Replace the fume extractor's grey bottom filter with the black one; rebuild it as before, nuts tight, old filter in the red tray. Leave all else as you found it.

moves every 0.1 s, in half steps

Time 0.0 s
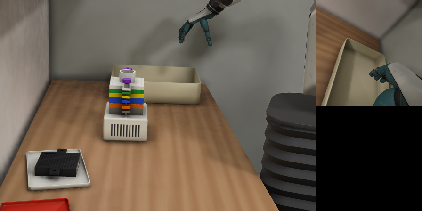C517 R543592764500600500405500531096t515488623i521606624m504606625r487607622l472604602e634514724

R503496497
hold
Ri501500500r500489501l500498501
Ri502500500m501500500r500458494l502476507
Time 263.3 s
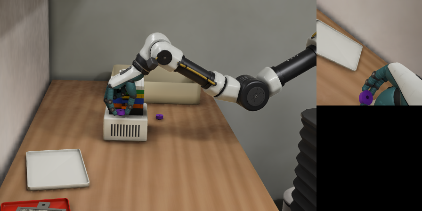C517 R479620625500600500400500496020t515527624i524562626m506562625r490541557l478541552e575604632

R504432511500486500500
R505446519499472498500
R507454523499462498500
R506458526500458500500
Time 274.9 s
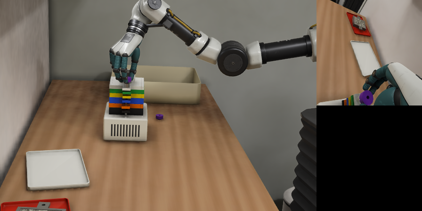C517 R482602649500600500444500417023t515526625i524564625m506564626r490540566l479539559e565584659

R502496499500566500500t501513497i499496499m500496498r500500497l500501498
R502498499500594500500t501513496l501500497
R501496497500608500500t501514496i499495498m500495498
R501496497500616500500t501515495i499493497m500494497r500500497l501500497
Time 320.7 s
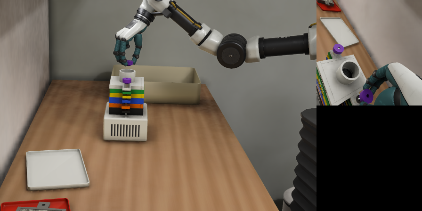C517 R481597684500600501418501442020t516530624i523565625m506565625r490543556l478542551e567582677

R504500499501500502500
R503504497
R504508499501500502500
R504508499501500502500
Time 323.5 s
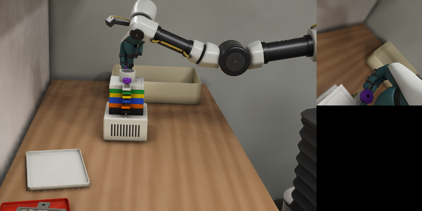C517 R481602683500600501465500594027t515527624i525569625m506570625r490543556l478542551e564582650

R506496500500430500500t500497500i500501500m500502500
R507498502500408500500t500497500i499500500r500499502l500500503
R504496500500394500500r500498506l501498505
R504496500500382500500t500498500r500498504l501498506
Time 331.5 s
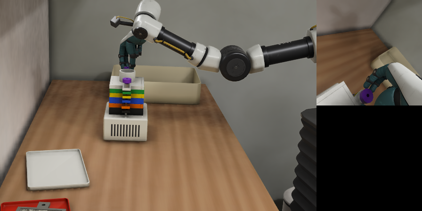C517 R481602683500600500451500587032t515524624i524571626m507571626r490541559l478542553e565586652

R504498500500402500500i499500500l501499503
R504498500500388500500l501497504
R504496500500380500500i500499500r500500502
R504494500500378500500m500499500l501499503
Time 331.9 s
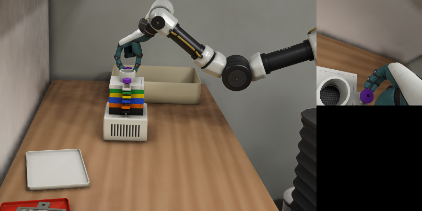C517 R481602683501600500408500539033t515523624i523571626m507571626r490540562l479539557e570597663

R504494500500376500500r500500502
R503494501498380501500t500504501i500494500m500495500r500500503l500501502
R502496499498396501500m500494500
R502494499498416501500t500505500i500494500m500494500l500500501
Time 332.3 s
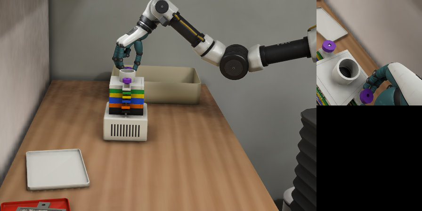C517 R481602684500600501410501456025t515526625i523567626m507567626r490540565l479539560e570591676

R503496497498458501500t500502499i500498499m500499499
R506496498498500501500t501506498i500496498m499497498l500500499
R507496497500546500500t501514496i499493498m499494497r500500497l500500497
R506494498500580500500t503522493i499489497m499490496l501500497
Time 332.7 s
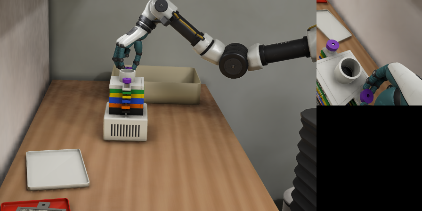C517 R481602684500600501410500456021t515530624i524566625m506566625r490540565l479539559e570590677

R505494496498602501500i498488497m500489496
R502494495498614501500m500488496r500500497l501501497
R502494495500620500500t502519494i498488497
R502496495500622500500r500500497
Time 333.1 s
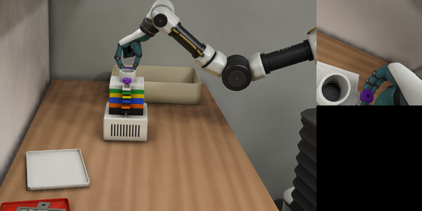C517 R481602683500600500404500528019t515531624i524565625m506565625r491540561l479540555e570597666

R502496495502620499500r499500497l500500498
R503494497502616499500t502517495i499490497m500490496
R503494497502602499500t501507498i499496499m500496499r500501500l500500499
R503494497502584499500t500499500i500501500m500501500r501500502l500500501
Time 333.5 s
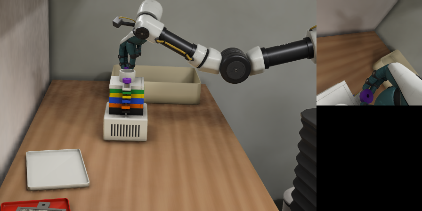C517 R481602683499600500458500591020t515530624i524565626m507566625r490541559l479540553e566588653

Rt500498500i499503500m500503500
R504496499500506500500t500496500i500505500m500505500r500500501
R504496499500464500500t500494500i500505500m500505500r500500502l500500502
R504496500500432500500m500503500r499500503l501499503
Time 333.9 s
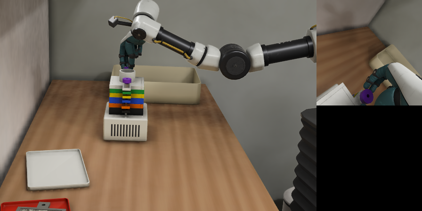C517 R481602683500600500456500590031t514525624i524570626m507571626r491540561l479540555e565585651

R506498500499408498500m500501500r499500504
R504498500500394500500r499500502l500499502
R504496500500384500500i500499500m500499500r500500502l500500502
R504494500500380500500r500500502
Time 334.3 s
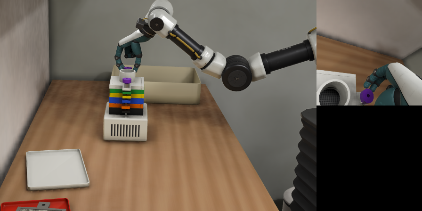C517 R481602683500600500411500546033t514523624i524571626m507571626r490540564l479539558e570597662

R504494500500380500500
R502496499500376500500l500500501
R502496499498388501500t501504501i500493500m500494500
R502494499498408501500
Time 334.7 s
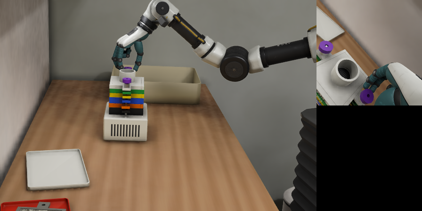C517 R481602683500600501408501460028t515524625i524567626m507568626r490540566l479539559e570592675

R504494499498442501500t500505500i500493499m500494499
R504494499498482501500t500506499i500498499m500499499
R506496498498528501500t500506499i499495499m500497499
R506494498500568500500t501513496i498491497m499493497r500500497l500501498
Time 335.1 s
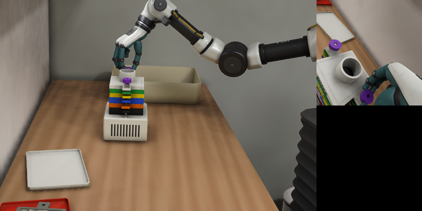C517 R481602683500600500410500457022t514529624i524565626m507566625r490540566l479539559e570589677

R505494496500596500500t502520493i498487496m499488495l501500497
R503496497500612500500t503520493i498486496m499487495r500500497l501501497
R503494497501618502500r500500497l501501498
R503494497500620500500r500500497l501500498
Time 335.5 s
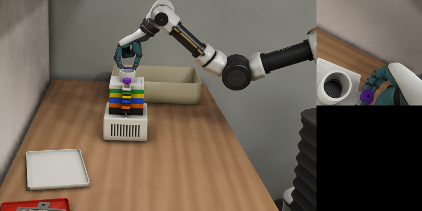C517 R481602683500600500405500530019t515531624i524563626m506565625r490540562l479540556e571597668

R503494497500620500500l500500498
R503494497502620499500r500500497l500500498
R503494497502610499500t501511497i499493498m500493498r500500499
R503494497502592499500t500501500i500499500m500499500r500500501l500500501
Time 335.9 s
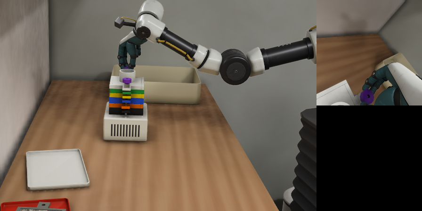C517 R481602683500600500453500588019t515530624i525563626m506565625r490540559l479540554e566590653

R506494498502566499500t500498500i500502500m500502500
R506494498502534499500t500497500i500504500m500504500
Rt500495499i499508499m500505499r500500502l501500502
Rt500495500m500505499l500500502
